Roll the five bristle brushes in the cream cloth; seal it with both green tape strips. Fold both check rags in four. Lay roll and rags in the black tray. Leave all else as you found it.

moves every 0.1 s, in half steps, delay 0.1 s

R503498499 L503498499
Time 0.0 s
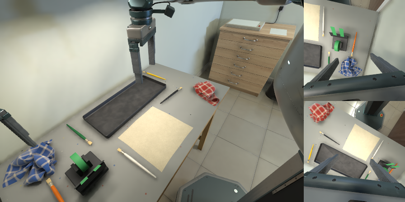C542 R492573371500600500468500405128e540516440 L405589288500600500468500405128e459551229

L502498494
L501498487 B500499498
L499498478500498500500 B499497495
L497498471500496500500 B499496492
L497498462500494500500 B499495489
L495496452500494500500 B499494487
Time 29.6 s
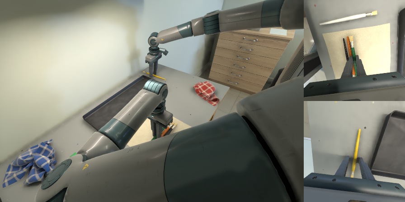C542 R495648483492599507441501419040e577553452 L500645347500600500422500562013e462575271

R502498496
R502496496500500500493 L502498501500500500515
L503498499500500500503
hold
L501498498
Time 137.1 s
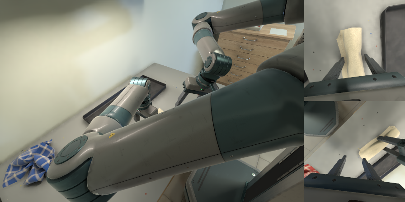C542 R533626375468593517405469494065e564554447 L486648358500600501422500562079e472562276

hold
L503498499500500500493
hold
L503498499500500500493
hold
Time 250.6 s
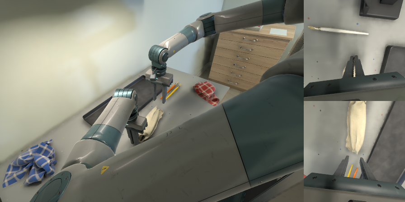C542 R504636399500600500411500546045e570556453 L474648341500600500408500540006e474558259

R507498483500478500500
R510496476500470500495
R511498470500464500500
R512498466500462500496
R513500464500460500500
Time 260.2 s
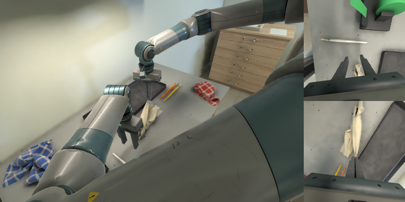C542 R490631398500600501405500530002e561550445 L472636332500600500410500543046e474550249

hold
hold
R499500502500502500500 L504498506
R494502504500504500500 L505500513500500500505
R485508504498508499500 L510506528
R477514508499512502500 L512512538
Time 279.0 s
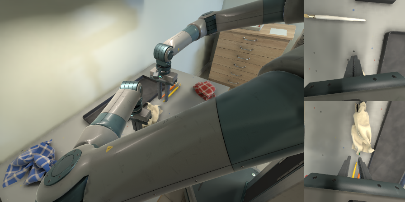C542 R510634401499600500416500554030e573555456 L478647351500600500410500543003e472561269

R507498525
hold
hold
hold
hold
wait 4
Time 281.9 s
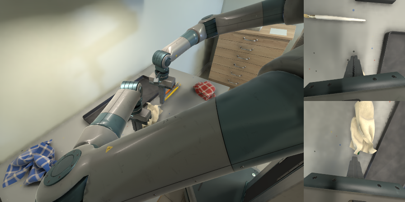C542 R508644403500600500412500547000e574559455 L478647351500600500410500543003e472561269

hold
R502498501
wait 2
R500498496
R497498492
R495498487
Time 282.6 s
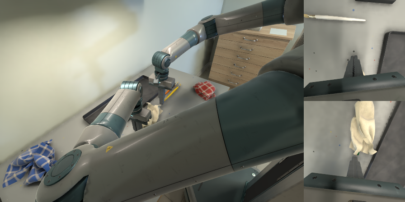C542 R508645403500600500411500546000e574559455 L478647351500600500410500543003e472561269

R495498487
R497498488
R496498489
R497498488
R495498487
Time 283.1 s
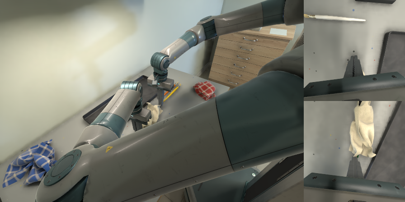C542 R506645400500600500411500546000e572560452 L478647351500600500410500543003e472561269

R495498487
R494498489
R496498489499500502500
R497498488
R495498487
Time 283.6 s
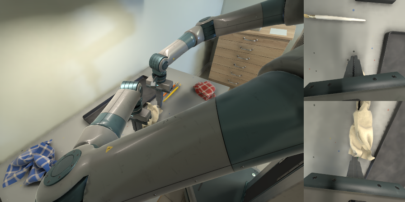C542 R505645398500600500411500546000e570560450 L478647351500600500410500543003e472561269

R495498487
R495498487
R497498488
R497498488
R496498489
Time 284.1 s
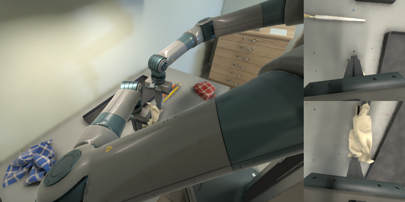C542 R503645395500600500411500546000e568560448 L478647351500600500410500543003e472561269

R494498489
R496498489
hold
hold
hold
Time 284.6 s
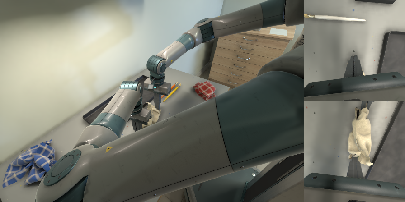C542 R502645393500600500411500546000e567561446 L478647351500600500410500543003e472561269

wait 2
R505494504500500500514
R507490509500500500513
R509482519
R514478528500502500510
R515476535
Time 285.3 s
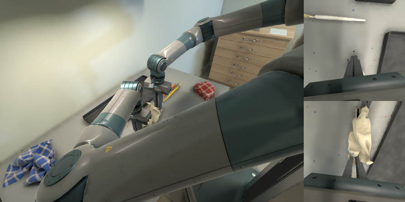C542 R503644394500600500411500546013e567560448 L478647351500600500410500543003e472561269

R515478537500502500506
R511484531
R508488521500502500500
R506494511
hold
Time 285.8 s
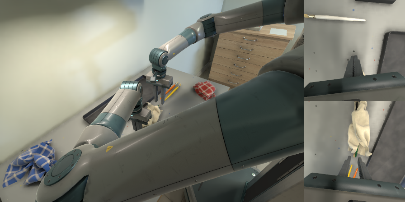C542 R505640401500600500412500548028e571557453 L478647351500600500410500543003e472561269

hold
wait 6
R503504499
R501514498500498500503
R498528495
R496538494500496500495
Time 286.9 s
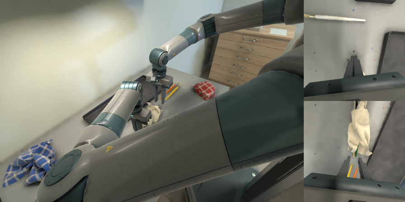C542 R505641401500600500412500547031e571557453 L478647351500600500410500543003e472561269

R498536495
R499528497
R500516500
hold
hold
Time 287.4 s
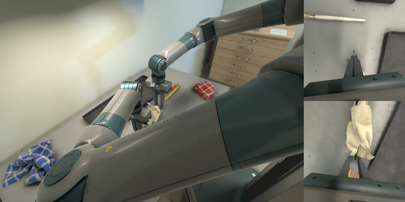C542 R504648400500600500411500546026e570561450 L478647351500600500410500543003e472561269

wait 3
R504498500500500500474
hold
R503496499
hold
hold
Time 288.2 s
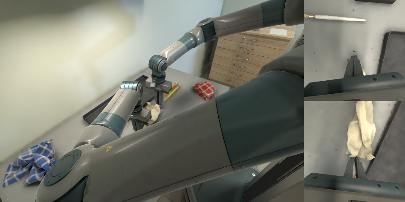C542 R504648400500600500411500546009e570561450 L478647351500600500410500543003e472561269

hold
hold
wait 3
R504498502
R505496504
R508494508
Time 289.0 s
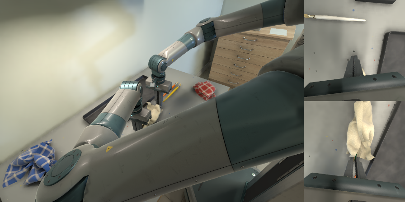C542 R504648400500600500411500546008e570561450 L478647351500600500410500543003e472561269

R509492510
R509492510499502502500
R509492510
R509492510
R510490511
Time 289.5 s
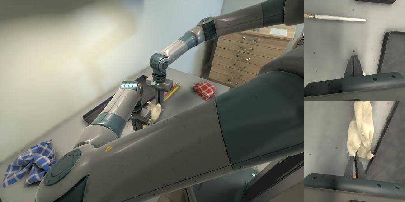C542 R505647402500600500412500547008e572560452 L478647351500600500410500543003e472561269

R510490511
R510492511500502500500
R510492511
R510492511
R510492511500502500500
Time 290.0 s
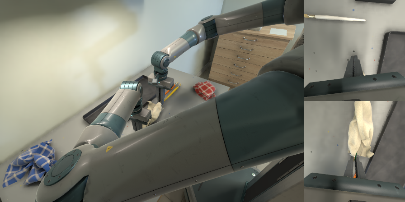C542 R507645405500600500412500548008e574560455 L478647351500600500410500543003e472561269

R510492511
R510492511
R510494511500502500500
R512494512
R512494512502504501500
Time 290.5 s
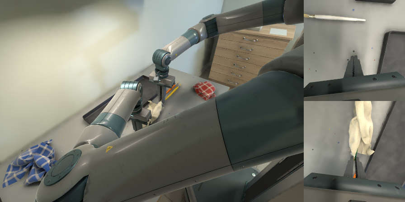C542 R508644407500600500412500548008e576559457 L478647351500600500410500543003e472561269

R514494513
R512496512
R514496513501504498500
R514496513
R513496510
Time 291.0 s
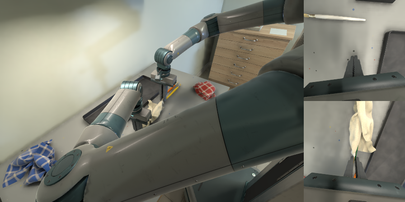C542 R510643409499600500413499550008e578558459 L478647351500600500410500543003e472561269

R513496510500502500500
R513496510
R514496508499502502500
R514496508499502502500
R514496508
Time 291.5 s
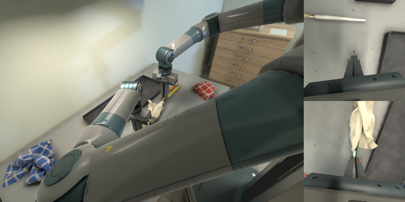C542 R513643411500600500414500552008e580558461 L478647351500600500410500543003e472561269

R514496508500504500500
R514498508
R514498508
R514498508500502500500
R514498508
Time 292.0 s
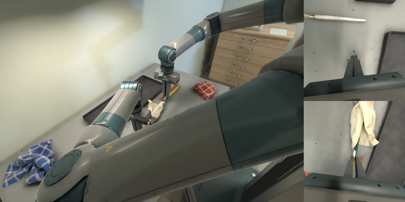C542 R515643413500600500415499553008e582558463 L478647351500600500410500543003e472561269

R516498509500502500500
R516498509500502500500
R515496506
R515498506500502500500
R515498506500504500500
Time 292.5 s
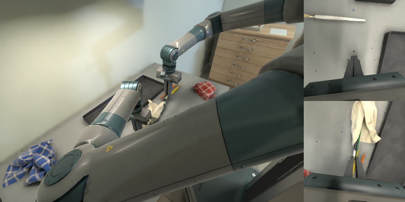C542 R518642415500600501416499555008e585558465 L478647351500600500410500543003e472561269

R514498508
R514498508
R512498507497502501500
R511498505
hold
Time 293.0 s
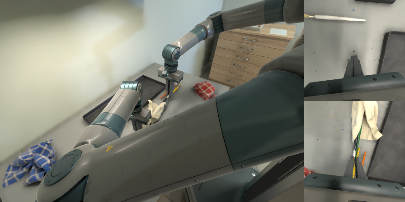C542 R520642417500600501417500556008e587558466 L478647351500600500410500543003e472561269

R504498502500500500500
R502498501
hold
hold
hold
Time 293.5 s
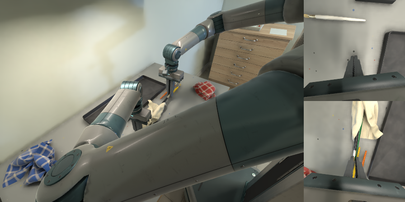C542 R521642417500600500418500557008e588558467 L478647351500600500410500543003e472561269

hold
hold
hold
hold
hold
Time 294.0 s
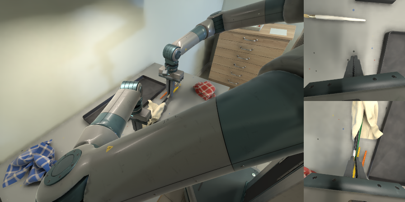C542 R521642417500600500418500557008e588558467 L478647351500600500410500543003e472561269

hold
hold
hold
hold
hold
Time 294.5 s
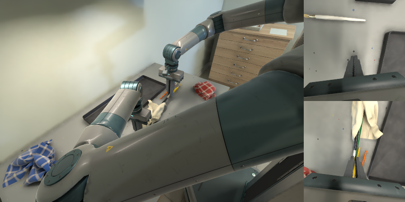C542 R521642417500600500418500557008e588558467 L478647351500600500410500543003e472561269

hold
hold
hold
hold
hold
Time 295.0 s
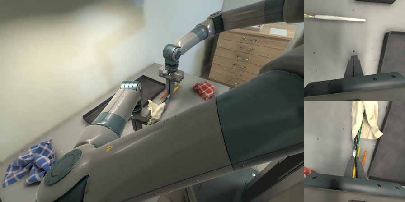C542 R521642417500600500418500557008e588558467 L478647351500600500410500543003e472561269

hold
hold
hold
R507498503 L501498498
R514498508500502500500 L500498496
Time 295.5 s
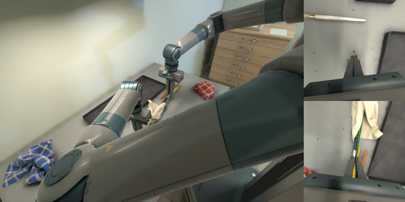C542 R521642417500600500418500557008e588558467 L478647351500600500410500543003e472561269

R527498518 L498496490
R536498527500504500500 L495496487
R545498532 L494496484
R546498535500504500500 L492498483
R548500536500504500500 L490498483
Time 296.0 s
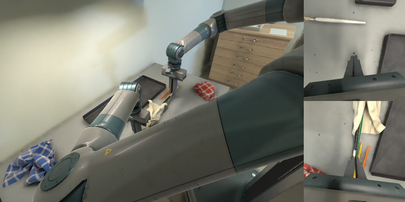C542 R526642421500600500419500558008e593557470 L477647349500600500410500543003e473560267

R548500536500504500500 L490496483
R548500536500504500500 L491496481
R548500536500504500500 L493496482
R548500536 L493498482
R547502538500504500500 L492498483
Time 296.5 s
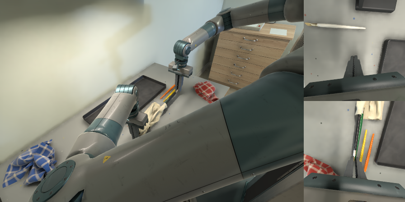C542 R536643429500600500420499560008e604556476 L475647345500600500410500543003e473559263

R546502539 L491498485
R544502539 L491498485
R542502540 L491498485
R539504536500502500500 L493498486
R531504529 L496498489
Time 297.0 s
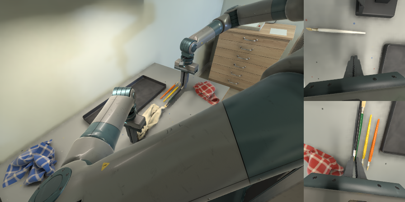C542 R545643438500600500421500562008e616555481 L473647342500600500410500543003e473558260

R522502520 L499498493
R512500512 L499498497
hold
hold
hold
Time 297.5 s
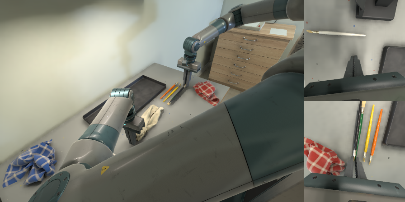C542 R549644442500600500422500562008e621554482 L472647341500600500410500543003e474557258

L503498499
hold
hold
hold
hold
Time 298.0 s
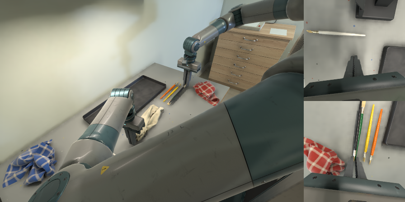C542 R549644442500600501422500562008e621554482 L472647341500600500410500543003e474557258

hold
hold
hold
hold
hold
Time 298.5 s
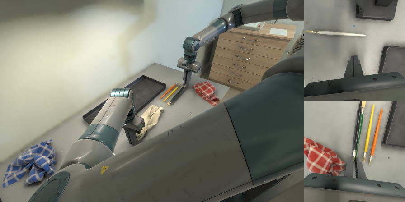C542 R549644442500600500422500562008e621554482 L472647341500600500410500543003e474557258

hold
hold
hold
hold
hold
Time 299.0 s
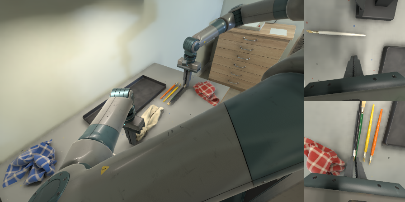C542 R549644442500600500422500562008e621554482 L472647341500600500410500543003e474557258

hold
hold
hold
hold
hold
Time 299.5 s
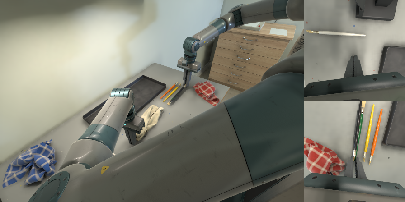C542 R549644442500600500422500562008e621554482 L472647341500600500410500543003e474557258

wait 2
R503500499
R503504499
R503510499
R503516499
R501516498e496504498
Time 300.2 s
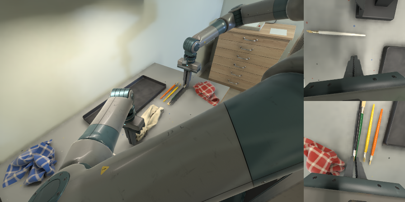C542 R549645442500600500422500563008e621555482 L472647341500600500410500543003e474557258

R501512498e494500499
hold
hold
hold
hold
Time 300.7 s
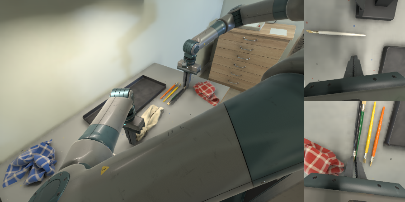C542 R549648442500600500422500563008e621555482 L472647341500600500410500543003e474557258

hold
R502498501500500500515 L501498498500500500514
L501498498500500500507
R502498501500500500497
hold
hold
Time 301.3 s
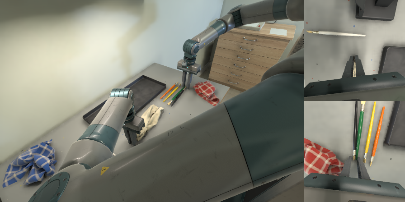C542 R549647442500600500422500562012e621555482 L472647340500600500410500543009e474557258

hold
R501498498500500500513 L503498499500500500518
R501488498 L500492496
R501474498500500500509 L497484488500500500512
R503462499 L492474483
R503458499 L492470479
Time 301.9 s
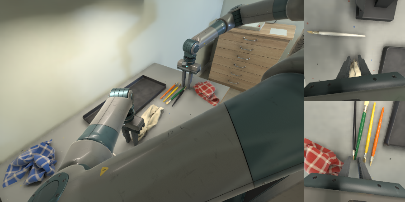C542 R549646442500600500422500562026e621554482 L471646340500600500410500543030e474557258

R502466501 L492474483
hold
L500494496
hold
hold
